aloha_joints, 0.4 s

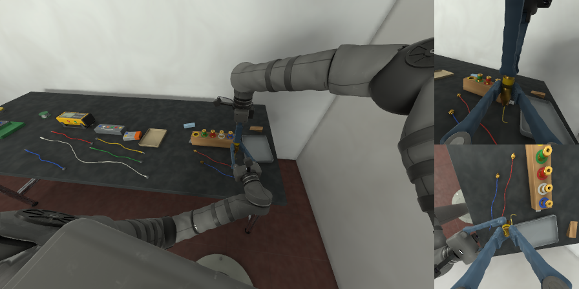R joints 114 -5 -123 69 151 -82 164, 559 77 198, 0 0 -100, 99 17 0, 12. L joints 17 3 -56 102 -39 -107 -75, 554 73 148, 88 47 -1, 47 -88 0, 23. Camera 97 24 628, 66 21 -72, 30 -95 0
[0.298, 0.045, -0.976, 1.779, -0.673, -1.872, -1.302, 0.19, 1.987, -0.081, -2.150, 1.212, 2.629, -1.434, 2.859, 0.10]

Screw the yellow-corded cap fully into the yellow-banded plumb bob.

[0.298, 0.045, -0.978, 1.780, -0.675, -1.873, -1.304, 0.00, 1.987, -0.081, -2.149, 1.212, 2.629, -1.434, 2.858, 0.00]
